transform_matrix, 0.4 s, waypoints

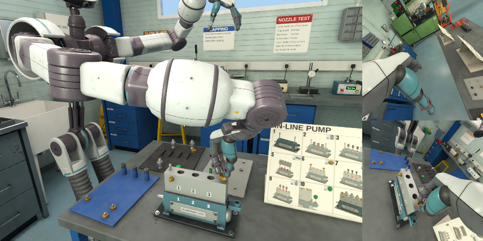R 776 -253 197, 2 2 -100, -72 69 0, 6, tips 21 45 153, 34 71 155, 9 71 154. L 636 371 638, -1 0 -100, -96 -27 1, 119, tips 21 14 152, 30 -130 154, 6 -130 154. Base. Camera 873 -817 540, -36 88 -32, 93 37 -3
right matrix: -0.694 -0.719 0.017 0.776 -0.719 0.695 0.019 -0.253 -0.026 0.001 -1.000 0.197; gripper: 0.006; thumb: 0.021 0.045 0.153; index: 0.034 0.071 0.155; middle: 0.009 0.071 0.154
left matrix: 0.273 -0.962 -0.008 0.636 -0.962 -0.273 0.001 0.371 -0.004 0.007 -1.000 0.638; gripper: 0.119; thumb: 0.021 0.014 0.152; index: 0.030 -0.130 0.154; middle: 0.006 -0.130 0.154
base: 0.000 0.000 0.000

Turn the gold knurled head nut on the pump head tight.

right matrix: -0.541 -0.841 0.000 0.775 -0.841 0.541 0.000 -0.252 0.000 0.000 -1.000 0.198; thumb: 0.022 0.045 0.154; middle: 0.009 0.072 0.155
left matrix: 0.273 -0.962 -0.008 0.635 -0.962 -0.273 0.001 0.370 -0.003 0.007 -1.000 0.638
